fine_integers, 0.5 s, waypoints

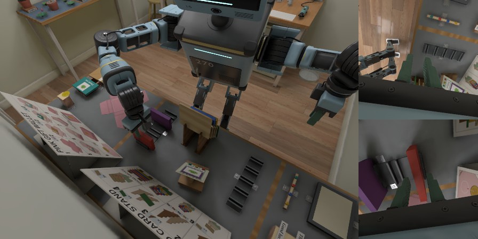R 558 -158 105, 0 0 -100, 99 -17 1, 33. L 380 408 301, 0 0 -100, 99 -16 0, 22. Base. Camera 890 211 785, -54 -29 -79, -44 90 -3
55799,-15813,10522,23997,20179,19,3250,37969,40834,30067,23923,20358,-30,2217,0,0,0

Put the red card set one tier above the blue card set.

55781,-15811,8368,24068,20237,63,3250,37975,40835,30066,23891,20318,-138,2218,6,-3,-1
